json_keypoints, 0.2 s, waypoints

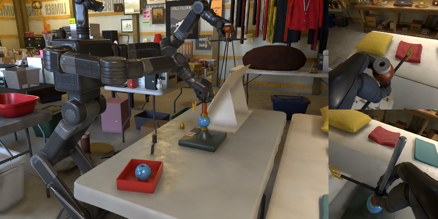R 611 62 218, 5 40 -91, 99 -12 0, 21, tips 15 26 125, 24 63 126, 5 62 125, -10 43 56, -22 42 51. L 672 261 487, 27 -45 -85, -86 -51 0, 21, tips 15 -28 124, 23 -63 125, 7 -65 126, -10 -43 56, -22 -42 51. Base. Camera 870 -1120 510, -35 90 -27, 93 36 -1
{"right": {"points": [605.0, 13.7, 328.0, 590.8, 64.4, 218.3, 631.4, 59.6, 218.4], "thumb": [14.9, 26.4, 124.5], "index": [24.4, 62.7, 125.9], "middle": [5.4, 61.9, 125.4], "ring": [-10.4, 42.7, 55.9], "little": [-22.0, 41.6, 50.9]}, "left": {"points": [639.2, 315.8, 588.4, 654.6, 251.0, 486.5, 689.3, 271.7, 486.6], "thumb": [14.6, -28.4, 124.2], "index": [22.8, -63.2, 125.3], "middle": [6.8, -64.6, 125.6], "ring": [-10.3, -43.2, 55.8], "little": [-22.2, -42.3, 50.8]}, "base": [0.0, 0.0, 0.000]}

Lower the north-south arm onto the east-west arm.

{"right": {"points": [605.0, 13.2, 327.8, 589.9, 64.0, 218.1, 632.2, 59.0, 218.2], "thumb": [14.8, 25.2, 124.5], "index": [24.4, 64.0, 125.9], "middle": [5.4, 63.3, 125.4], "ring": [-10.6, 43.0, 55.7], "little": [-21.6, 41.5, 50.9]}, "left": {"points": [635.8, 308.5, 585.9, 658.4, 247.7, 484.1, 680.0, 261.0, 484.1], "thumb": [16.4, -49.5, 117.2], "index": [21.1, -51.2, 121.3], "middle": [5.9, -53.8, 120.9], "ring": [-10.7, -42.7, 55.6], "little": [-21.6, -41.9, 51.1]}, "base": [-0.1, -0.1, 0.000]}
